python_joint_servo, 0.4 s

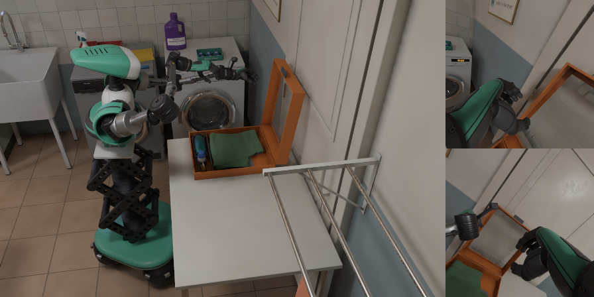R joints 126 27 -85 111 56 -88 82, 493 20 487, 50 2 -86, 86 4 50, 31, tips 15 24 124, 21 70 125, 4 70 125, -13 70 122, -28 72 109. L joints 69 26 -44 81 4 -77 122, 740 211 354, 81 -27 -52, -32 -95 -2, 47, tips 15 -16 124, 21 -78 125, 4 -77 125, -12 -78 121, -28 -80 109. Torso joints 286. Base. Camera 370 -1726 1418, 7 78 -62, 99 -10 -1
right.servo_j([2.191, 0.468, -1.483, 1.944, 0.973, -1.540, 1.424])
right.gripper.move(0.031)
right.move_thumb(0.015, 0.024, 0.124)
right.move_index(0.021, 0.070, 0.125)
right.move_middle(0.004, 0.070, 0.125)
right.move_ring(-0.013, 0.070, 0.122)
right.move_little(-0.028, 0.072, 0.109)
left.servo_j([1.204, 0.453, -0.768, 1.411, 0.062, -1.346, 2.136])
left.gripper.move(0.047)
left.move_thumb(0.015, -0.016, 0.124)
left.move_index(0.021, -0.078, 0.125)
left.move_middle(0.004, -0.077, 0.125)
left.move_ring(-0.012, -0.078, 0.121)
left.move_little(-0.028, -0.080, 0.109)
torso.move(0.286)
base.move(0.000, 0.000, 0.000)

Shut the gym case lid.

right.servo_j([2.202, 0.439, -1.479, 1.905, 0.960, -1.542, 1.413])
right.move_middle(0.004, 0.069, 0.125)
left.servo_j([1.222, 0.407, -0.772, 1.343, 0.019, -1.342, 2.184])
